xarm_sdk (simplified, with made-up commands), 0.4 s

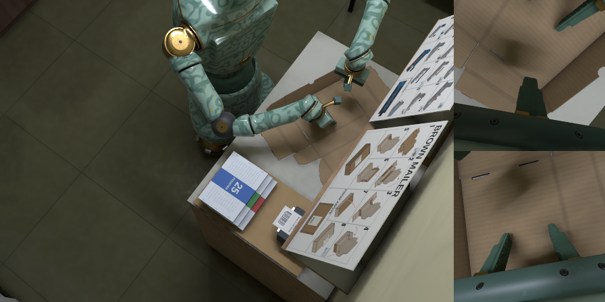R 558 74 18, 7 51 -86, 99 -14 0, 59. L 528 182 87, -1 0 -100, -94 -34 1, 0. Base. Camera 1003 -632 1725, -31 18 -93, 61 79 -5
right.set_servo_cartesian([558.5, 74.4, 18.1, 179.8, -31.2, 82.2])
right.set_gripper_position(455)
left.set_servo_cartesian([527.7, 182.1, 86.6, 179.4, 0.4, -70.1])
left.set_gripper_position(0)
base.move(0.0, 0.0, 0.0)

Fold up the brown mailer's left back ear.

right.set_servo_cartesian([557.6, 76.0, 6.7, 179.8, -30.5, 82.3])
right.set_gripper_position(464)
left.set_servo_cartesian([601.6, 241.0, 69.8, 180.3, 0.2, -39.7])
